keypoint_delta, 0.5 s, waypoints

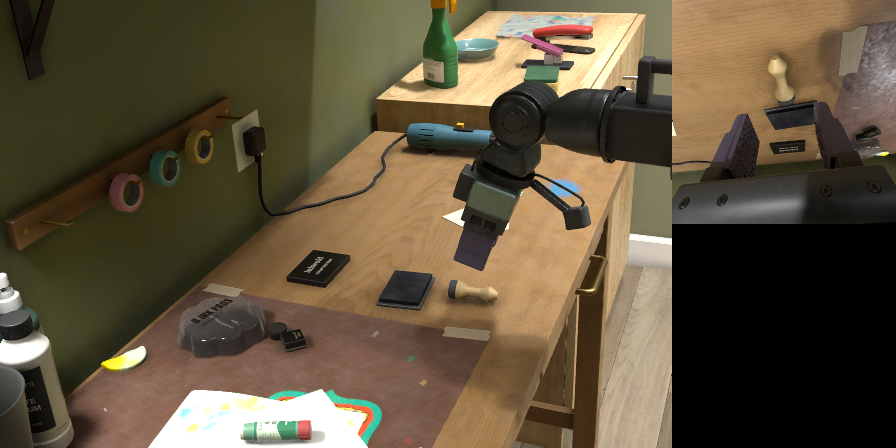R 137 502 961, -29 95 12, -37 0 -93, 55. Camera 584, -4 43 90, 100 8 0

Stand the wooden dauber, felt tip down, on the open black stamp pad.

R509500497501500498502500498
